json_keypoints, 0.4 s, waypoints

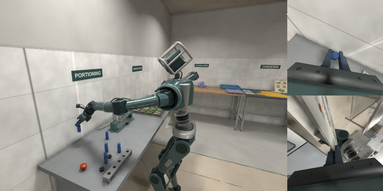R 108 -409 187, -40 61 -68, -87 -1 50, 2. L 685 397 166, 66 17 -73, 25 -97 0, 21. Base. Camera -145 1074 638, 38 -89 -25, -92 -39 1
{"right": {"points": [156.3, -482.3, 269.2, 118.0, -408.7, 181.8, 98.6, -408.9, 193.1]}, "left": {"points": [605.1, 376.3, 253.1, 689.7, 376.9, 165.4, 679.4, 417.1, 165.6]}, "base": [0.0, 0.0, 0.000]}

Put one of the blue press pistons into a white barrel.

{"right": {"points": [156.4, -482.3, 269.5, 116.9, -408.7, 182.7, 99.4, -408.8, 192.9]}, "left": {"points": [606.7, 243.4, 285.0, 689.2, 232.5, 196.7, 686.1, 269.2, 196.9]}}
